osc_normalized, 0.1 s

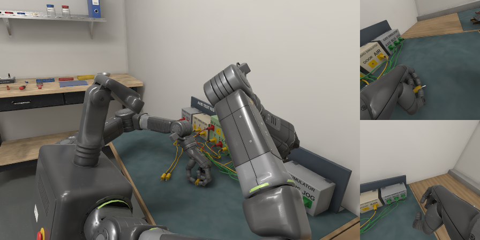R 441 -314 271, 39 27 -88, 57 -83 0, 13, tips 17 27 106, 18 67 108, 6 44 75, -10 40 67, -21 39 60. L 459 -46 1, -31 -18 -93, -46 89 -2, 3, tips 18 -34 106, 20 -59 108, 6 -44 72, -10 -40 64, -21 -39 58. Base. Camera -39 -573 531, 57 74 -35, 80 -61 2

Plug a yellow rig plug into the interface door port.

[0.000, 0.000, 0.000, 0.000, 0.000, 0.000, 0.72, 0.000, 0.000, 0.000, 0.000, 0.000, 0.000, 0.000, 0.000, 0.000, 0.000, 0.000, 0.000, 0.000, 0.000, 0.000, 0.000, 0.000, 0.000, 0.000, 0.000, 0.000, 1.00, 0.000, 0.000, 0.000, 0.000, 0.000, 0.000, 0.000, -0.004, -0.011, 0.000, 0.000, -0.009, 0.005, 0.000, -0.008, 0.000, 0.000, 0.000]
